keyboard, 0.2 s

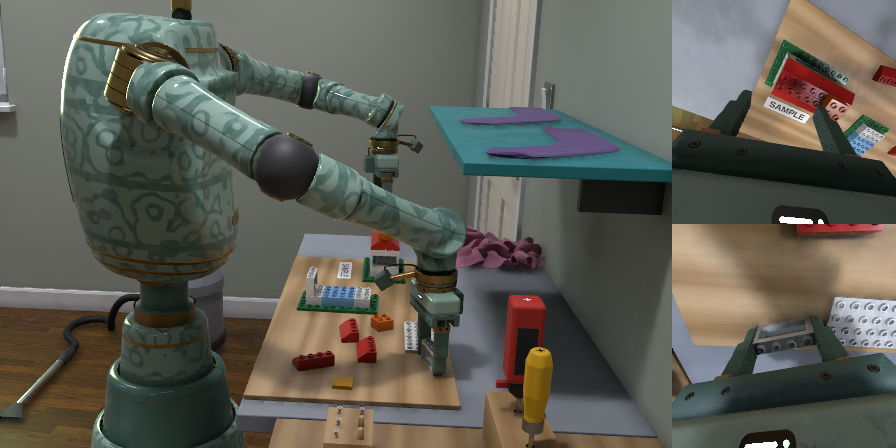R 171 522 1142, 1 100 0, -22 0 98, 63. L 116 392 1693, 0 100 1, 17 1 -98, 78. Base. Camera 551, 1 25 97, 100 -2 0

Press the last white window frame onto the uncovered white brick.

R> a1 r15 w4 q2 x10
